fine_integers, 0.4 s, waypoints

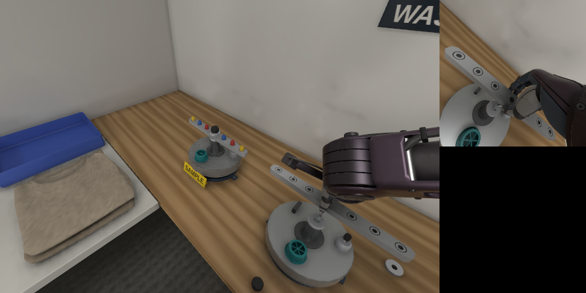R 445 -19 197, 1 0 -100, 96 -27 1, 24, tips 13 20 104, 20 57 105, 5 57 105, -8 35 47, -18 35 43. Base. Camera 123 44 539, 66 40 -63, 52 -85 0
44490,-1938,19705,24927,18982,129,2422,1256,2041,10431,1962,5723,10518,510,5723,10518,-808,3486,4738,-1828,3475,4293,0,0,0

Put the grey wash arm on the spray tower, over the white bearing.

44156,-1660,18458,24889,19093,1,945,1449,4119,9783,1865,4617,10222,443,4728,10090,-908,3586,4638,-1803,3478,4286,-1,-3,0
